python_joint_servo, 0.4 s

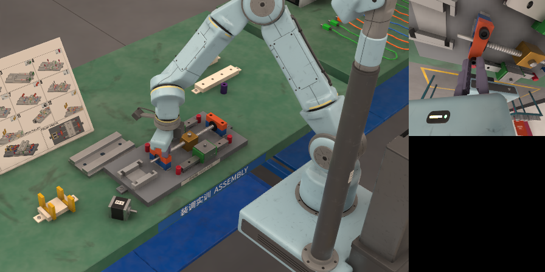R joints -6 34 36 117 -43 44 -159, 429 243 79, 0 0 -100, 50 -87 -1, 11. Torso joints 526. Base. Camera -554 1141 1217, 53 -56 -63, -70 -71 4
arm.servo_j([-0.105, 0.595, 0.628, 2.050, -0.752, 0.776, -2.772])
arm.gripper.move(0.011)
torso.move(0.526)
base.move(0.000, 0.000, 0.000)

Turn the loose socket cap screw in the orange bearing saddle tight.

arm.servo_j([-0.171, 0.570, 0.537, 2.059, -0.664, 0.735, -2.433])
arm.gripper.move(0.000)
